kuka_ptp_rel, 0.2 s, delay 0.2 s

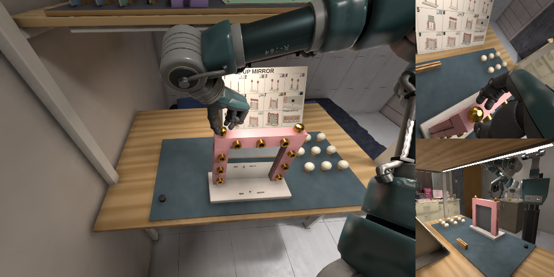R joints 137 36 -120 119 -80 104 -40, 441 -166 301, 0 0 -100, 32 -95 0, 25, tips 11 26 124, 25 66 125, 6 65 125, -10 42 57, -22 42 51. Torso joints 648. Base. Head -17 45. Camera 131 -26 592, 68 -21 -71, -29 -96 0

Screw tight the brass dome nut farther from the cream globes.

PTP_REL {A1 1.06, A2 8.47, A3 0.52, A4 4.15, A5 -5.59, A6 -9.54, A7 -21.46}
GRIP(31.3)
SET_middle({middle_x 0.0, middle_y 1.0, middle_z 0.0})
SET_ring({ring_x 0.1, ring_y 0.0, ring_z 1.3})
